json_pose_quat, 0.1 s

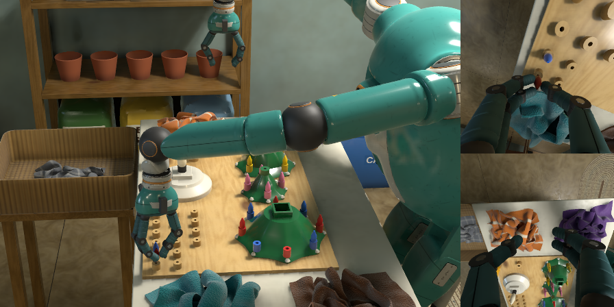R 461 -443 964, 0 0 -100, -100 -1 0, 47, tips 0 -32 145, 12 32 147, -12 31 147. L 660 277 814, 4 19 -98, -94 -34 -10, 6, tips 0 14 146, 12 -11 147, -12 -8 146. Base. Camera 631 1543 1714, -9 -88 -47, -100 9 1
{"right": {"position": [0.461, -0.443, 0.964], "rotation": [0.000, 0.710, -0.704, 0.000], "gripper": 0.047, "thumb": [0.000, -0.032, 0.145], "index": [0.012, 0.032, 0.147], "middle": [-0.012, 0.031, 0.147]}, "left": {"position": [0.660, 0.277, 0.814], "rotation": [0.087, -0.817, 0.568, 0.038], "gripper": 0.006, "thumb": [0.000, 0.014, 0.146], "index": [0.012, -0.011, 0.147], "middle": [-0.012, -0.008, 0.146]}, "base": [0.000, 0.000, 0.000]}

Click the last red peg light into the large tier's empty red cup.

{"right": {"position": [0.461, -0.442, 0.964], "middle": [-0.012, 0.031, 0.146]}, "left": {"position": [0.644, 0.277, 0.845], "rotation": [0.090, -0.820, 0.564, 0.037], "gripper": 0.001, "thumb": [0.000, 0.010, 0.145], "index": [0.012, -0.008, 0.146], "middle": [-0.012, -0.006, 0.145]}}
